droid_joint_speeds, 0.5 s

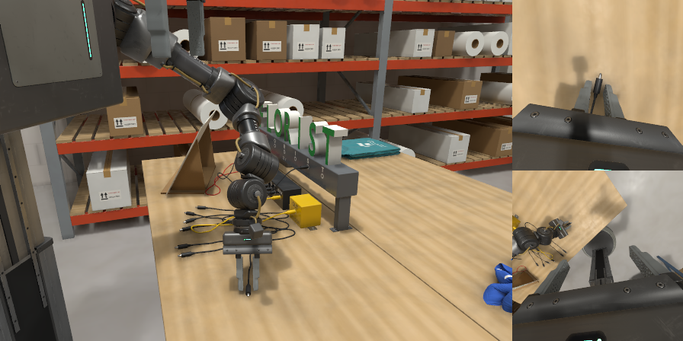R joints 152 7 -126 123 -34 40 -154, 380 -76 534, 0 0 -100, 0 -100 0, 110. L joints 53 32 -102 93 -36 -23 58, 416 131 17, 8 -35 -93, -97 -22 0, 23. Torso joints 917. Base. Camera 580 -557 530, -19 93 -32, 98 20 -1

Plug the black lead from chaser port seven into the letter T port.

[0.00, 0.00, 0.00, 0.00, 0.00, 0.00, 0.00, 0.00, 0.00, 0.00, 0.00, -0.01, 0.00, 0.00, 0.00, 1.00, 0.000, 0.000, 0.000, 0.000]
